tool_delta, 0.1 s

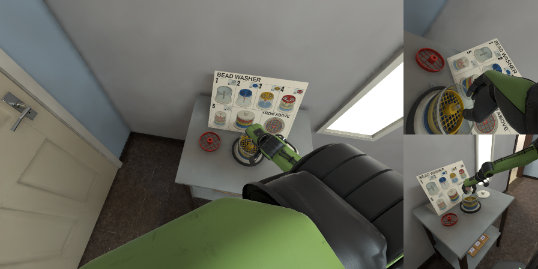R 235 755 389, 25 95 19, -40 -8 91, 29, tips 15 25 124, 24 68 125, 6 68 125, -10 40 66. Base. Camera 885, 0 88 48, 100 0 0

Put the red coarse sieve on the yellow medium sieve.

R500500500500500500499t500500500i499500500m500499500r500500500 B500500507
